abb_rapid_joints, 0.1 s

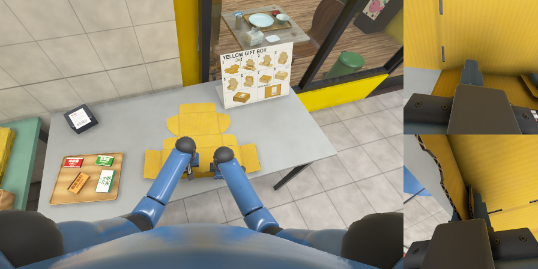R joints -23 -1 88 0 -85 -65, 403 -78 800, 3 1 -100, 100 -4 3, 14. L joints -24 4 87 0 -91 25, 424 63 823, 0 0 -100, 1 -100 0, 0. Torso joints 773. Base. Camera 93 1 1683, 52 0 -86, 1 -100 0
T_ROB_R: MoveAbsJ [-23.1,-1.1,88.5,-0.2,-85.5,-64.5], vmax, fine, tool0;
T_ROB_R: g_MoveTo 14.2;
T_ROB_L: MoveAbsJ [-23.8,3.8,87.1,-0.1,-91.0,24.5], vmax, fine, tool0;
T_ROB_L: g_MoveTo 0.0;
Set_torso [773.0];
Set_base [0.0,0.0,0.0];

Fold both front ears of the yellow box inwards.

T_ROB_R: MoveAbsJ [-23.3,-0.6,86.7,-0.6,-84.5,-63.9], vmax, fine, tool0;
T_ROB_R: g_MoveTo 0.4;
T_ROB_L: MoveAbsJ [-22.7,10.0,77.0,-0.1,-87.2,23.5], vmax, fine, tool0;
